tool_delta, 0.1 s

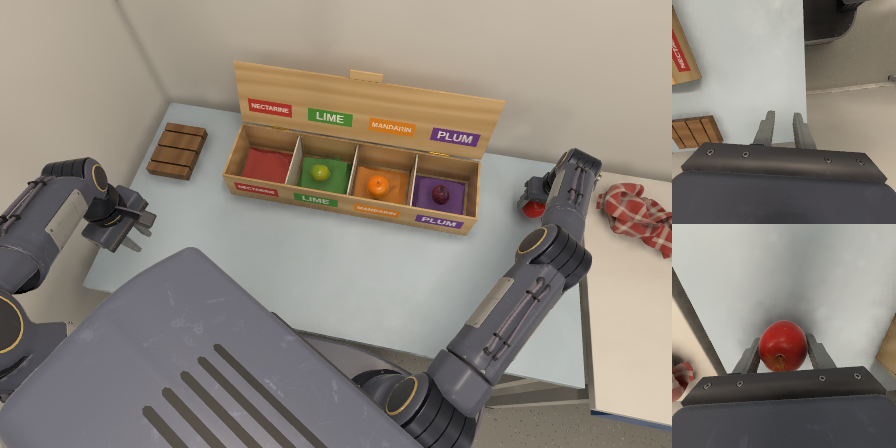R 536 969 516, 3 99 11, -98 1 19, 61. L -402 761 329, 1 100 0, -39 0 -92, 26. Base. Camera 1003, 0 90 43, 100 0 0

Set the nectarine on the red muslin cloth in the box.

R499500489500500500497 L501499499500500500500 B500500500
